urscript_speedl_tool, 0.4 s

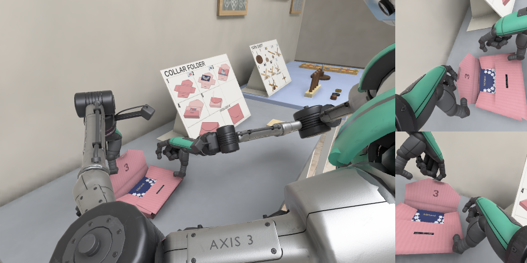R -94 431 606, -50 86 -2, -67 -37 64, 42, tips 14 6 112, 15 83 114, 6 44 74, -10 41 66, -22 39 60. L -213 378 521, 0 99 -16, 25 -15 -96, 30, tips 16 -16 107, 16 -78 108, 6 -44 74, -10 -40 66, -21 -39 60. Base. Camera 1289, 0 46 89, 100 -1 0

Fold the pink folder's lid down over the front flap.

speedl(in_tool([0.000, 0.000, 0.000, 0.00, 0.00, 0.00]), a=5) # right
rq_move(130) # right
set_thumb([0.000, -0.004, -0.001]) # right
set_index([0.000, 0.000, 0.000]) # right
set_middle([0.000, 0.000, 0.000]) # right
set_ring([0.000, 0.000, 0.000]) # right
set_little([0.000, 0.000, 0.000]) # right
speedl(in_tool([0.083, 0.051, 0.005, 0.05, 0.08, 0.13]), a=5) # left
rq_move(176) # left
set_thumb([0.000, 0.000, 0.000]) # left
set_index([0.000, 0.000, 0.000]) # left
set_middle([0.000, 0.000, 0.000]) # left
set_ring([0.000, 0.000, 0.000]) # left
set_little([0.000, 0.000, 0.000]) # left
set_base([0.000, 0.000, 0.000])
